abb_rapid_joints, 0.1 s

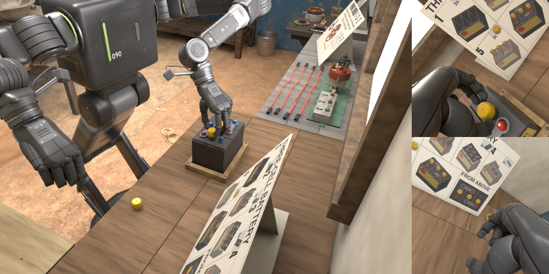R joints 128 106 -114 135 -108 73 -148, 324 -394 238, 0 0 -100, 100 0 0, 20, tips 15 22 124, 15 72 126, 6 44 74, -10 41 66, -21 39 59. L joints 102 23 -112 125 49 -72 101, 385 14 154, 0 -1 -100, -98 22 0, 31, tips 15 -24 124, 24 -70 126, 6 -70 125, -10 -40 66, -21 -39 59. Torso joints 342. Base. Camera 780 -587 671, -46 65 -61, 81 58 2
T_ROB_R: MoveAbsJ [128.0,106.1,-114.1,135.2,-107.5,73.5,-148.1], vmax, fine, tool0;
T_ROB_R: g_MoveTo 20.3;
T_ROB_R: Set_thumb [14.9,22.3,124.1];
T_ROB_R: Set_index [15.2,71.6,125.6];
T_ROB_R: Set_middle [6.1,43.7,74.0];
T_ROB_R: Set_ring [-9.8,40.5,66.0];
T_ROB_R: Set_little [-21.5,39.1,59.3];
T_ROB_L: MoveAbsJ [101.7,23.4,-112.2,125.3,49.0,-72.3,101.1], vmax, fine, tool0;
T_ROB_L: g_MoveTo 31.1;
T_ROB_L: Set_thumb [14.6,-23.6,124.3];
T_ROB_L: Set_index [24.0,-69.7,125.5];
T_ROB_L: Set_middle [6.1,-69.8,125.4];
T_ROB_L: Set_ring [-10.2,-40.0,65.8];
T_ROB_L: Set_little [-21.1,-39.2,59.5];
Set_torso [342.4];
Set_base [0.0,0.0,0.0];

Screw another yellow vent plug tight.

T_ROB_R: MoveAbsJ [127.6,106.2,-114.8,135.3,-108.2,72.8,-147.9], vmax, fine, tool0;
T_ROB_R: g_MoveTo 20.1;
T_ROB_R: Set_thumb [15.0,22.3,124.1];
T_ROB_R: Set_index [15.2,70.8,125.5];
T_ROB_R: Set_middle [6.3,43.5,74.1];
T_ROB_R: Set_ring [-9.9,40.5,66.1];
T_ROB_R: Set_little [-21.3,39.0,58.8];
T_ROB_L: MoveAbsJ [98.2,13.8,-108.5,119.2,57.6,-92.8,125.7], vmax, fine, tool0;
T_ROB_L: g_MoveTo 31.2;
T_ROB_L: Set_thumb [14.7,-23.3,124.3];
T_ROB_L: Set_ring [-10.2,-39.9,65.8];
T_ROB_L: Set_little [-21.4,-39.6,59.2];
Set_torso [346.3];
Set_base [0.2,-0.1,0.0];
